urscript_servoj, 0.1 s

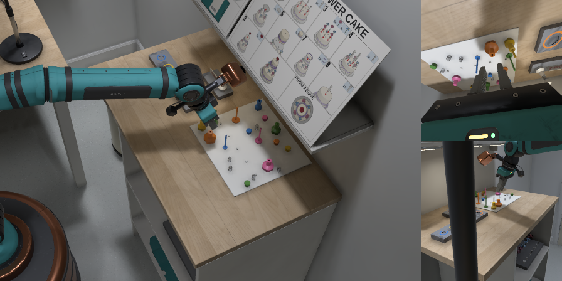R joints 15 9 92 6 59 -17, 799 -182 102, 35 -1 -93, 1 100 0, 25. Camera 226 -1099 1415, 33 52 -79, 87 -48 4
servoj([0.2671, 0.1489, 1.6074, 0.1023, 1.0316, -0.2978])
rq_move(198)

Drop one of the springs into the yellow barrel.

servoj([0.3436, 0.2485, 1.5002, 0.0913, 1.2192, -0.4929])
